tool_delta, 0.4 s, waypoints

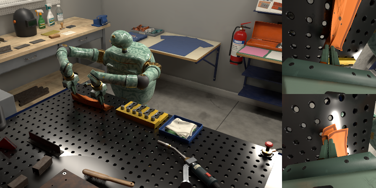R -455 951 1822, 13 97 20, 55 -24 80, 2. L -249 951 1682, 13 97 20, 54 -24 80, 5. Base. Camera 1026, 0 47 88, 100 -1 0

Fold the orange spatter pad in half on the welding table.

R500474514494500500498 L499473514494501500502 B500500500
